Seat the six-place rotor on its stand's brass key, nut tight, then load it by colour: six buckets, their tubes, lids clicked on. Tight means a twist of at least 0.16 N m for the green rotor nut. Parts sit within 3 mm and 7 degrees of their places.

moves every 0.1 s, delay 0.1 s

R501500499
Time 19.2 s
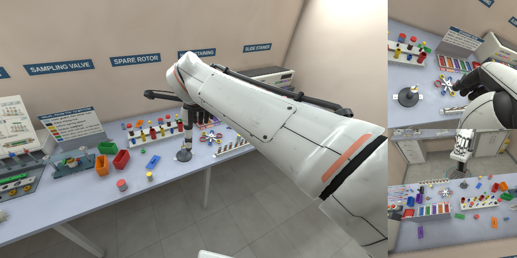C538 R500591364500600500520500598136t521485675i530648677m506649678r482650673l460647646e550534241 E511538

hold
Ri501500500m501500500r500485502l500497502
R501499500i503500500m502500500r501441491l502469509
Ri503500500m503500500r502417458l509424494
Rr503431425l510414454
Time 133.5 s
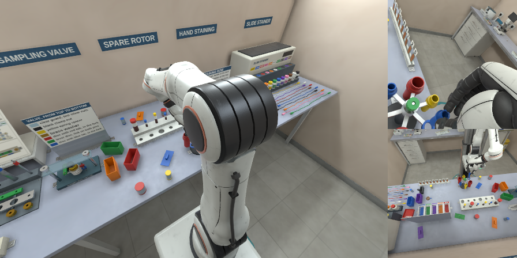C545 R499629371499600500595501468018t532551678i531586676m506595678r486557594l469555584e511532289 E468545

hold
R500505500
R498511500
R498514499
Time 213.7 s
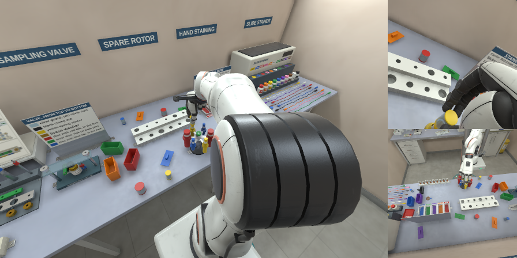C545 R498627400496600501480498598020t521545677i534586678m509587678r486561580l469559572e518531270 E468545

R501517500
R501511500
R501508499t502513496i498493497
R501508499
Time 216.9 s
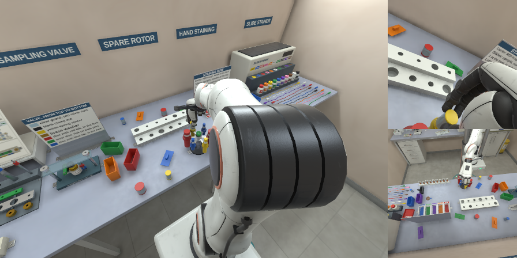C545 R498636400497600503480497598018t521547676i534586678m508587678r486562579l469559572e518531273 E468545

Rt504530488i497485494m500485493
Rt505534487i497483494m499484493
Rt505535486i497482493m499483492
hold
hold
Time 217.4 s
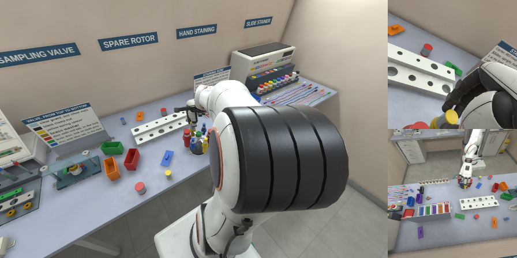C545 R498637400497600504480496598017t522547676i534586678m508587677r486562579l469559572e518531273 E468545

Rt503523492i498488496m500489495
R500499500t500506498i499497499m500497499
Rt500499500i500501500m500501500
R500498500t500499500i500502500m500501500
R500493499t500499500i500502500m500502500
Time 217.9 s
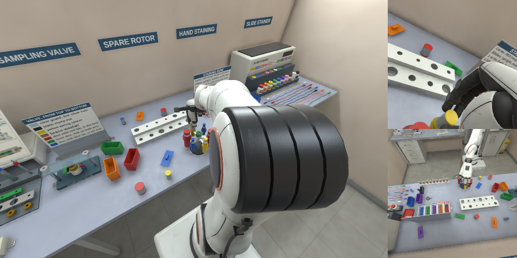C545 R498637400497600504480496598021t521545676i535587678m508588678r486562579l469559572e518531273 E468545

R499486500t500499500i500502500m500502500
R491476502500501500500t500494500i499507500m500507500r500499502l500499502
R481473505t500488500i499512500m500512500r500495505l501496504
R466486509499501500500t500485500i499515500m500514500r500498507l501497507
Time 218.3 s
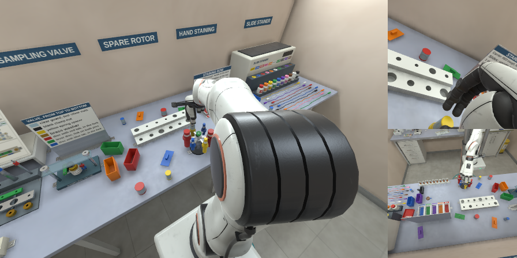C545 R496629401497600504481496598031t521541676i534592678m508593678r486561581l469558573e518531271 E468545

R455505512499502500500i500510500r500499505l501499505
R449514514499503500500r499502506l501500503
R448514514500503500500r499501505l501500502
R450514517500502500500r500500503l500500502
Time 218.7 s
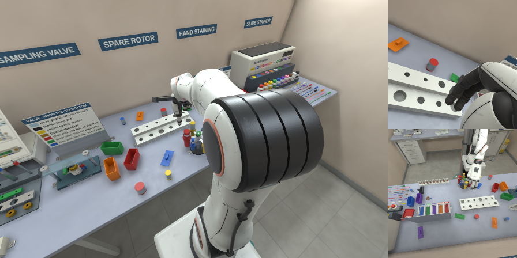C545 R477631406498600502485498599055t521528676i534605678m509605678r486559588l470556579e517531279 E468545

R452515521500502500500r500500502l500500502
R457516527500503501500r500499502l500500502
R462516534500503501500l501500503
R471516540500503500500
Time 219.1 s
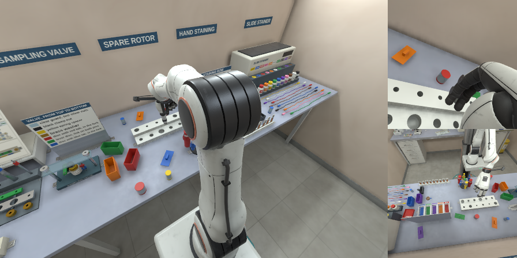C545 R457637417499600501489499599056t521528676i534605678m509605678r486559592l469556582e509534295 E468545

R478515545501503500500r500499501l501500502
R485515550501503501500r500499501
R492514552501502501500r500499501
R497513552501502500500
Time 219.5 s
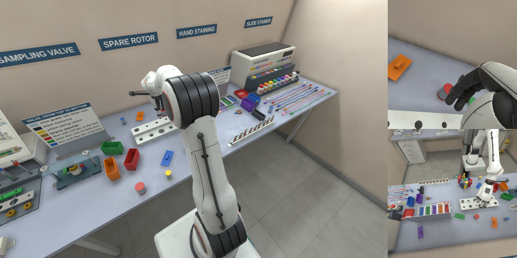C545 R447644437500600499493501600056t521528676i534605678m509605678r486558593l470556584e498542315 E468545

R499513551501503500500
R500513549
R500513545502502501500
R500512529502502501500
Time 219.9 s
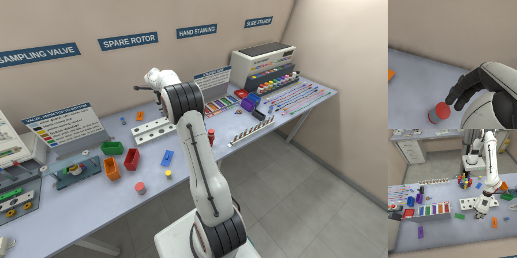C545 R446650459501600498496502600056t521528676i534605678m509605678r486557594l470556585e492557333 E468545

R501511513
R502506504
R502502501501500500500
R501500500
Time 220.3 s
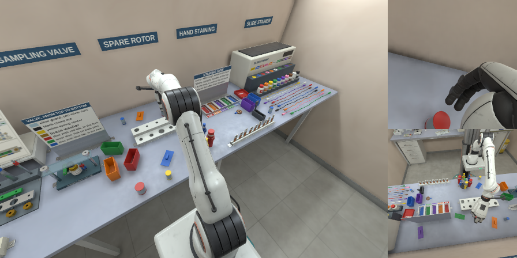C545 R446654464500600499498501600056t521528676i534605678m509605678r486557594l470556585e491564339 E468545

hold
R500500499
R500503499
R499507499
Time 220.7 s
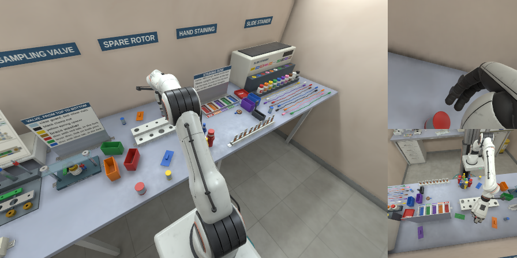C545 R446654465500600500498500600056t521528676i534605678m509605678r486557594l470556585e491564339 E468545

R499514499
R500516499
R500515499
R501510499
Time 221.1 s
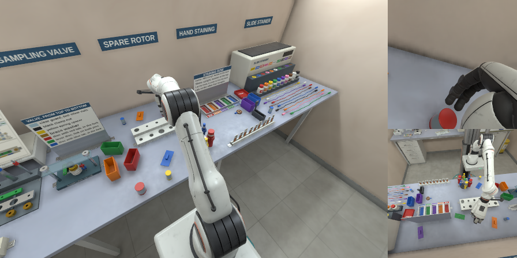C545 R445661464500600500498500600056t521528676i534605678m509605678r486557594l470556585e490566340 E468545

R501505499
hold
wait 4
R500498499
hold
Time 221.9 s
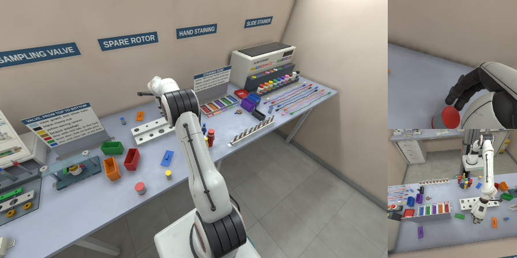C545 R445663464500600500498500600056t521528676i534605678m509605678r486557594l470556585e490566341 E468545

hold
hold
Rt500505500i500495500m500495500
hold
Ri500495500m500495500
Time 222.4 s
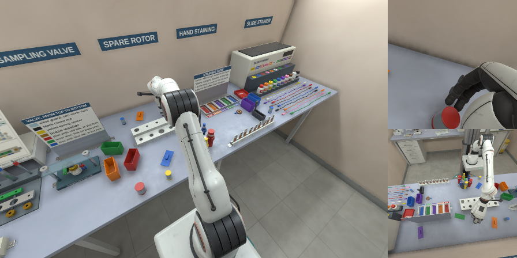C545 R445662464500600500498500600051t521530676i534602678m508603678r486557594l470556585e490566341 E468545

Rt500503500i500495500m500495500
Rt500503500i500495500m500495500
Rt500503500i500495500m500495500
Rt500504500i500495500m500495500
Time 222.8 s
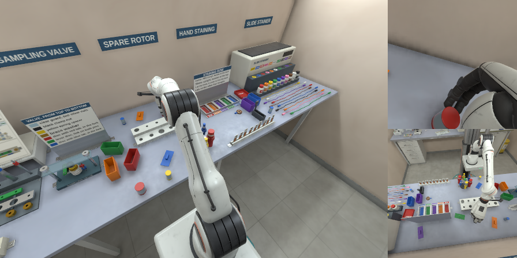C545 R445662464500600500498500600040t522534676i534596678m508596678r486557594l470556585e490566341 E468545

Rt500504500i500495500m500495500
Rt500499500i500495500m501495500
Rt500504499i499498499m500499499
Rt501512497i499496498m500497498r500500497l500500497
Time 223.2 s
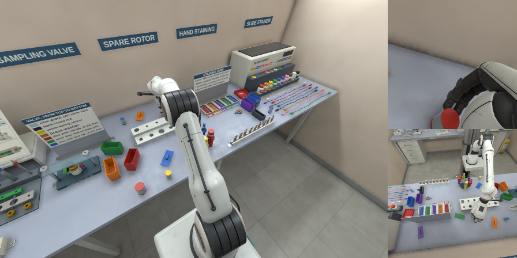C545 R445662464500600500498500600036t521534677i534591678m509592678r486557594l470556585e490566341 E468545

Rt501520495i499494498m500495497r500500496l501500496
R501495499t501519496i499492498m500493497r500500496l501501496
R501489499i499491498m500492497r500500496l501501496
R502478497501499500500m499491497r500501496l501501496
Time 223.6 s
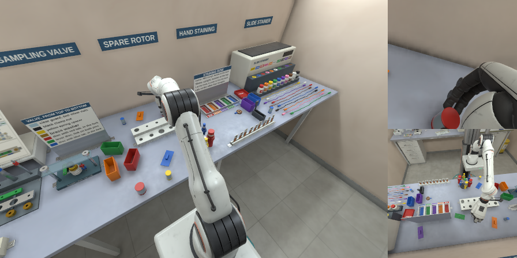C545 R445661464500600500498500600033t522538676i534592678m509593677r486557589l470556580e490566341 E468545

R504467492501497500500r500501496
R508460483500493500500r500501496l500501497
R512459474499489500500
R517465466499487500500r500501496l500501497
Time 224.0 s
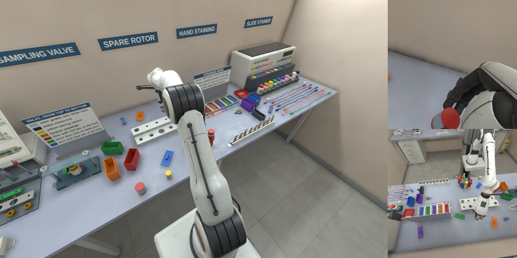C545 R448647459500600501490499600033t522538676i534592678m508592677r486558584l470557576e493558335 E468545

R522472460499485501500
R525479457499483501500r500501497l500501497
R526482455499483500500
R527485454499483500500r499502498l500501499
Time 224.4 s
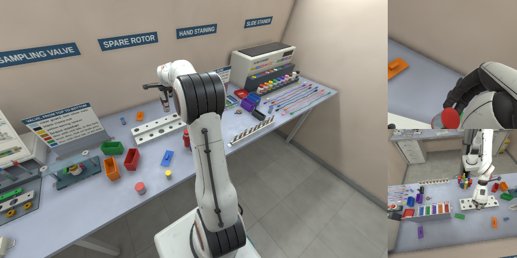C545 R457636442500600502467499595033t522538676i534592678m508592677r486559581l469559573e502544320 E468545

R528486454498483500500
R528487455498483500500
R528488454498483500500
R527489454498483500500
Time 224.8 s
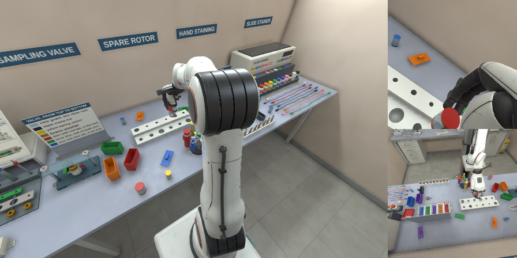C545 R469630423500600502445498583033t522538676i534592678m508592677r486560579l469559572e511535303 E468545

R527489455498483500500
R527489455498483500500
R527489455497483500500
R526489456497483500500
